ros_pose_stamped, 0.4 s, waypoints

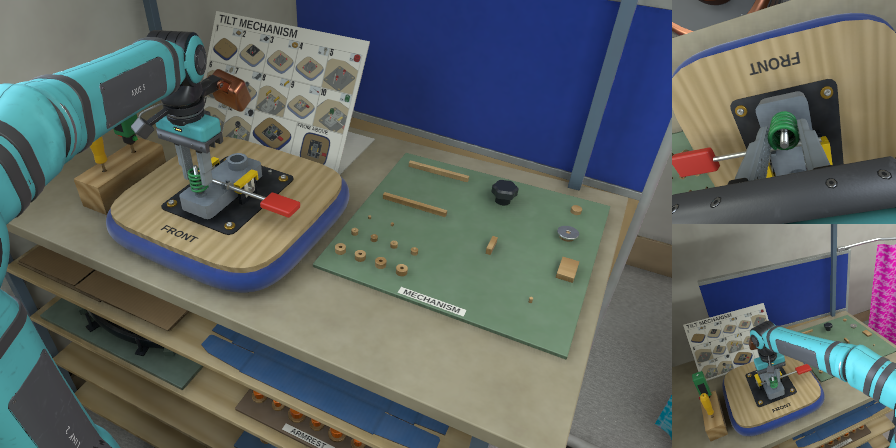R 512 -197 145, 0 0 -100, 69 72 0, 32. Base. Camera -415 -235 739, 76 -18 -63, -25 -97 -1
pose: {position: {x: 0.5119, y: -0.1971, z: 0.1451}, orientation: {x: -0.374, y: -0.927, z: 0.001, w: 0.002}}
gripper: {position: 0.0323}
base: {forward: 0.0000, left: 0.0000, turn_left: 0.000}

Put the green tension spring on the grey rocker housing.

pose: {position: {x: 0.5116, y: -0.1976, z: 0.1333}, orientation: {x: -0.378, y: -0.926, z: -0.002, w: -0.001}}
gripper: {position: 0.0277}
base: {forward: 0.0001, left: 0.0000, turn_left: 0.001}
